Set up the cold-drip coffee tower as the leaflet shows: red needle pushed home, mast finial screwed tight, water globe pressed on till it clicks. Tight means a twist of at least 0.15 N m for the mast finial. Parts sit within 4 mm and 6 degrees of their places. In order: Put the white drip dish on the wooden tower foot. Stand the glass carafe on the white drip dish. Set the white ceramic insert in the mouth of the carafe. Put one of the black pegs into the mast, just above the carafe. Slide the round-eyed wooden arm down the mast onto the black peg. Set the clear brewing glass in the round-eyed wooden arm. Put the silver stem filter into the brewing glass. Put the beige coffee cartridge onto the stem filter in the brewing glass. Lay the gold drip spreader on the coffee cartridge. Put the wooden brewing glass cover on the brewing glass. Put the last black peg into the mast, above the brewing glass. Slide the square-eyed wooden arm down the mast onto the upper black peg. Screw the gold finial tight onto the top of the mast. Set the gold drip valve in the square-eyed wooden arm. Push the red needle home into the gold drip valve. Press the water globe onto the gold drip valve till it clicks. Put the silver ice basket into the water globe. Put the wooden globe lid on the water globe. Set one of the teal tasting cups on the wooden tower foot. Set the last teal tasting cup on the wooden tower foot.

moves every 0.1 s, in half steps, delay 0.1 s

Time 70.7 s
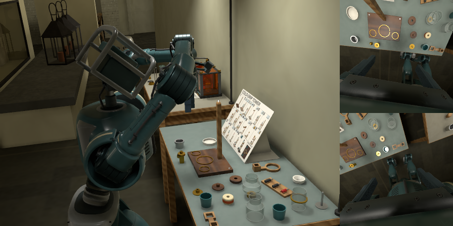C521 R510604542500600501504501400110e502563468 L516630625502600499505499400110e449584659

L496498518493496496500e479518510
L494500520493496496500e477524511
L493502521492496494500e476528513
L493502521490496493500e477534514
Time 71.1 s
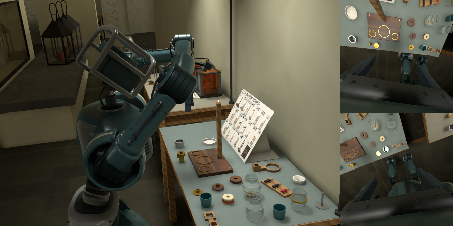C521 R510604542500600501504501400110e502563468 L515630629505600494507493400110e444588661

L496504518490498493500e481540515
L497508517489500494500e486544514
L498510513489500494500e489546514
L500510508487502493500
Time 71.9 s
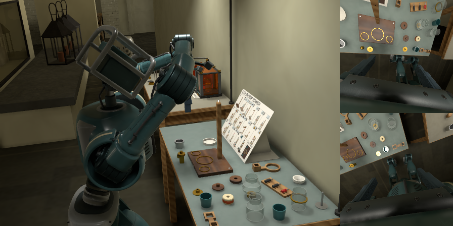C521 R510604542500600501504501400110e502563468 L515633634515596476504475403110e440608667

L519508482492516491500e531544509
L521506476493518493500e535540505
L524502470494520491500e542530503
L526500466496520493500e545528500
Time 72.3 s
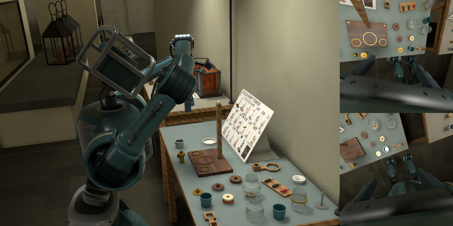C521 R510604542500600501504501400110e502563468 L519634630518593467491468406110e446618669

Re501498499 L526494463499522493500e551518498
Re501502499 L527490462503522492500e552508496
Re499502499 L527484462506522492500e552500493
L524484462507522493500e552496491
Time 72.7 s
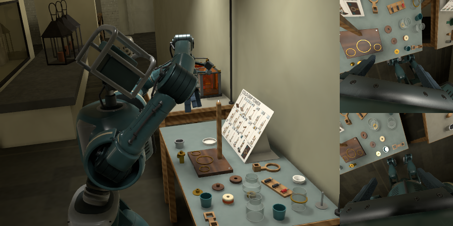C521 R510604542500600501504501400110e502562468 L524634622517592464474469409110e456622669

Re500498500 L521482465509520492500e547486490
L519482465511520492500e543480489
L517480469513518493500e538476488
L516480470513516493500e535472488
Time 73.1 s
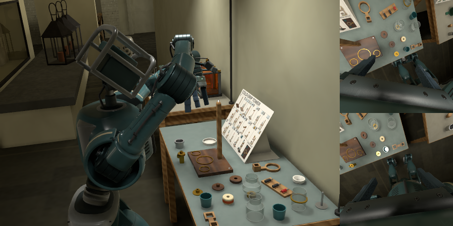C521 R510604542500600501504501400110e502562468 L529630615517593468459477412110e467619667

L513478476513514493500e528474489
L510480479513514493500e527472487
L509482483513512493500e524474487
L509482486511510494500e520476489
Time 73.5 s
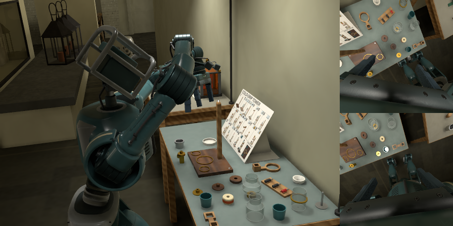C521 R510604542500600501504501400110e502563468 L532625609518595475448488415110e474613664

L506486489510506496500e513474490
L504488490510504496500e510474490
L504490493509504497500
L503492494506504497500
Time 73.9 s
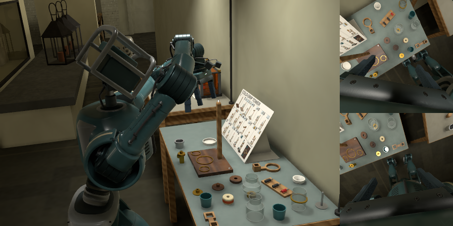C521 R510604542500600501504501400110e502563468 L533622607521596482443497418110e477608662

hold
hold
hold
R499500501
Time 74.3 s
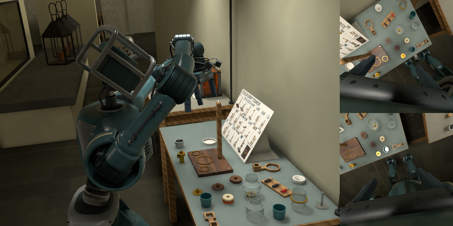C521 R510604542500600501504501400110e502563468 L534621606521596484442500419110e478607661

R496502504503502503500
R493502510510506507500
R487502515514510511500
R481500521518514516500
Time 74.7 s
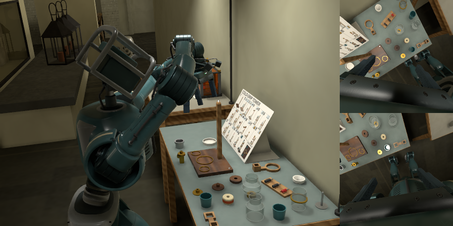C521 R509604543497600505501505400110e502563468 L534621606521596484442500419110e478607661

R476498527522518523500
R473494532527522527500
R470488535529526533500
R466478539532532541500
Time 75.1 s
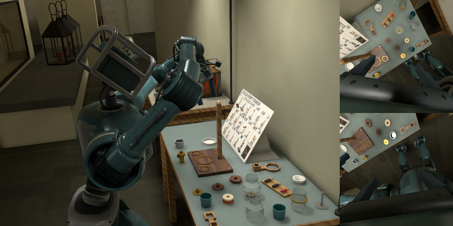C521 R503604550482595524484521404110e505566464 L534621606521596484442500419110e478607661

R466466539534536548500
R469454539533540557500
R474440537533544565500
R483428534531546574500
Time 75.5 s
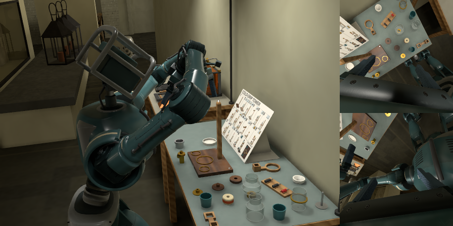C521 R496595558460574554448530420110e509572457 L534621606521596484442500419110e478607661

R497416528529548581500
R515406519528548591500
R534402506525548599500
R557402495523546609500
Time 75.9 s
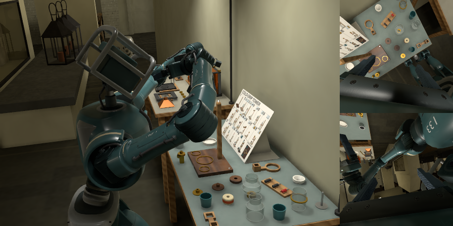C521 R497577563451530582414498450110e512581449 L534621606521596484442500419110e478607661

R578408482522544616500e509562452
R602422470520540620500
R621442454522536625500
R636468442522534630500
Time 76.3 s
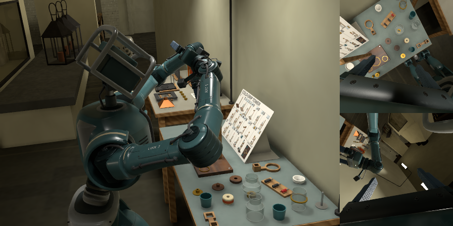C521 R516559558477481596433432471110e513593438 L534621606521596484442500419110e478607661

R645498430523532632500
R645528422524530633500
R639560416527530633500e479558456
R627592409530530630500e473552459
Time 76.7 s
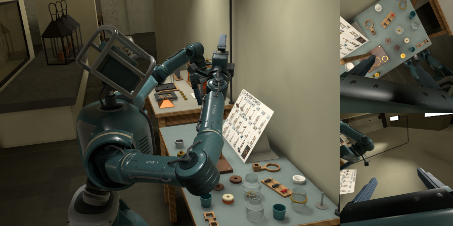C521 R547561543529467590513408462110e510605428 L534621606521596484442500419110e478607661

R608614405530532625500e469548460
R591610390523542606500
R572594373512552584500
R552584362507556569500
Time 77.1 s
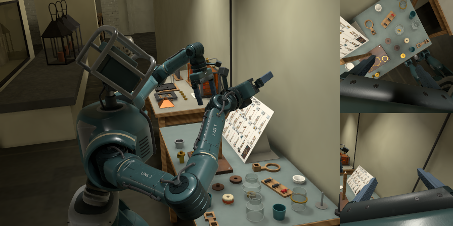C521 R569584520571495570560454435110e503615419 L534621606521596484442500419110e478607661

R531584360505554565500
R511584360507554561500e445490467
R491582366507552558500
R473578372507550555500
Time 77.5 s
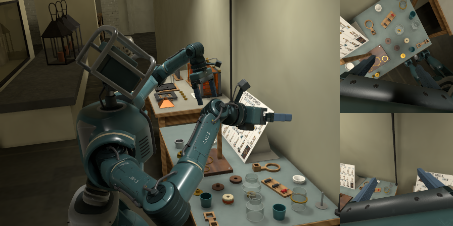C521 R574602490587531538544484411110e492614411 L534621606521596484442500419110e478607661

R461574384505548551500
R451568394504546547500
R444560403505542542500
R440552413504538538500
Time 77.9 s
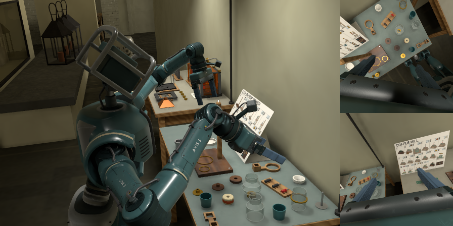C521 R564618465579561510513500401110e481615405 L534621606521596484442500419110e478607661

R438546426503534534500
R441538437503532531500
R445530447501528527500
R451524459500522523500
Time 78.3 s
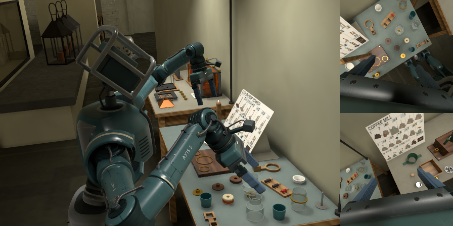C521 R551627450562578495487503401110e473617402 L534621606521596484442500419110e478607661

R458520466500518520500
R466514474501514516500
R476510481500510511500
R486506489499506507500
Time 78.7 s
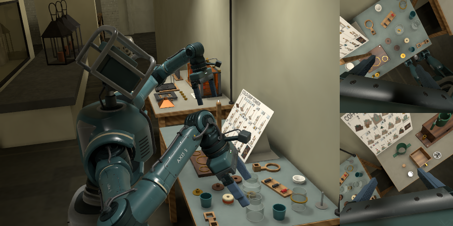C521 R542631443550586488475502403110e468618401 L534621606521596484442500419110e478607661

hold
hold
hold
R500506500 L500506500
R500520500e496516499 L500518500e499514499
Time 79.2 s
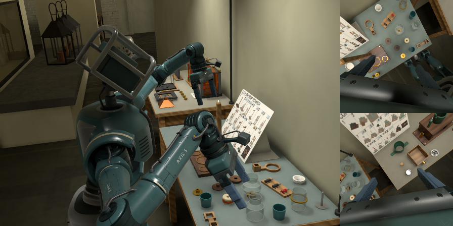C521 R541632442548587487473500404110e468618401 L534621606521596484442500419110e478607661

R500536500e497534500 L500534500e500532500
R501546501e497542500 L500548500e499542501
R501548501e496538499 L500548500e499540501
R500538500e497536500 L499540501e500536500
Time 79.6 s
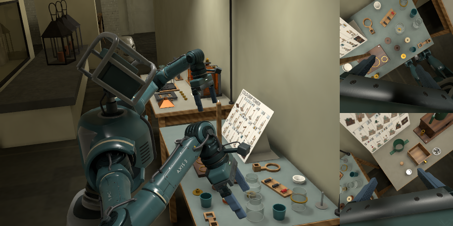C521 R541640442548587487473500404110e467623401 L534630606521596484442500419110e477613662

R499534499e497536500 L500534500e501534499
R500536500e500536500 L500536500e501536499
R500538500e500538500 L500536500e501536499
R500536500e500538500 L500536500e501536499
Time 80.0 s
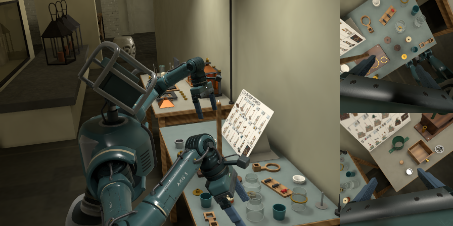C521 R541648442548587487473500404110e467631401 L534638606521596484442500419110e477621662

R500536500e500538500 L500536500e501536499
R500536500e500538500 L500536500e501536499
R500530500e503536500 L500530500e503534497
R500516500e504526501 L500518500e504524496
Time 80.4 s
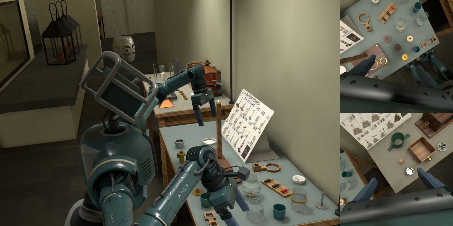C521 R541656442548587487473500404110e467639401 L534646606521596484442500419110e477629662

L500504500
hold
hold
hold
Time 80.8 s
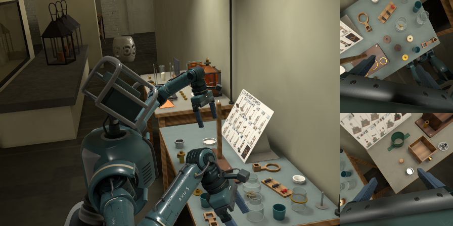C521 R541657442548587487473500404110e468643401 L534647606521596484442500419110e478632661

hold
B501502502
B503505507
B506510514
B509515521
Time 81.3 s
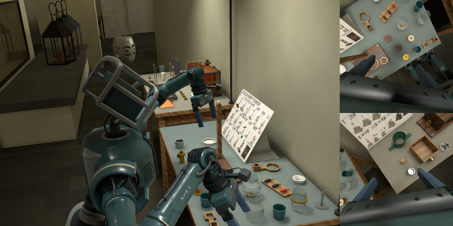C521 R543657445548587488474500403110e469643402 L533647608522596485443500418110e477632663

B512520527
B514524533
B516528538
B518531542
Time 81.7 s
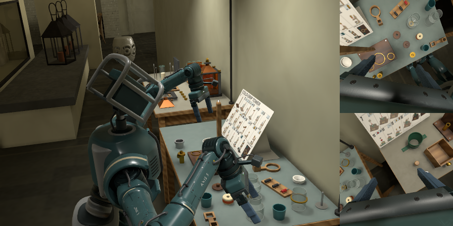C521 R555657464549587492483500401110e483643413 L531647626523596487450500413110e471632674

B520534546
B521536549
B521537551
B521538552
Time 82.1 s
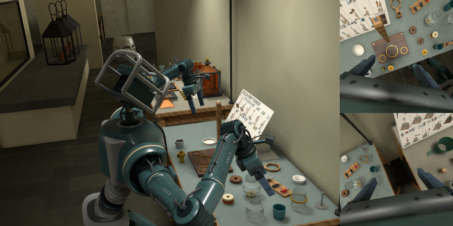C521 R571657497550587499497500400110e507643436 L525647654525596490463500407110e459632692

B522539552
B522539552
B521537551
B520535548
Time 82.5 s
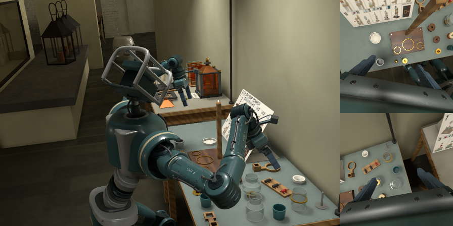C521 R584657536549587506513500401110e530643465 L513647684526596494478500402110e442632711

B519533545
B517530541
L500500500 B515526536
B513522531
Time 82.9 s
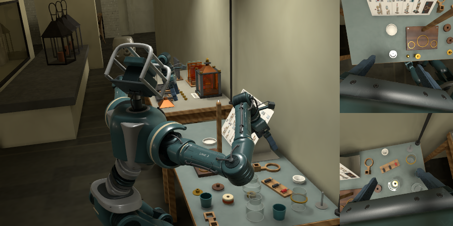C521 R589657569548587513526500403110e545643494 L500647707526596497491500400110e425632725

B511518525
B508514519
B505509512
B503504506
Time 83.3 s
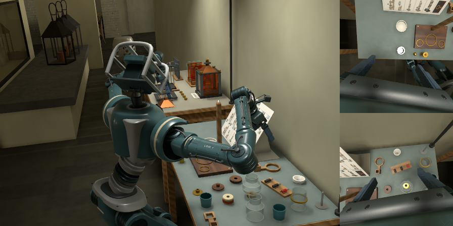C521 R590657587547587516532500405110e553643511 L491647718527596499498500400110e414632731

hold
hold
hold
hold
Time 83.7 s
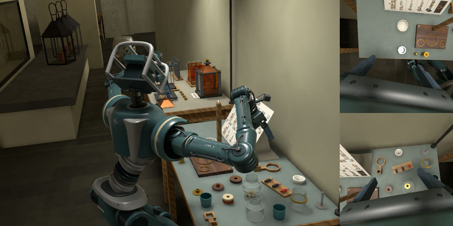C521 R590657588547587517533500406110e553643513 L491647719527596499499500400110e413632732

hold
L516518499500502500500
L533536496500506503490
L550556493500510503500
L561570493500512503500
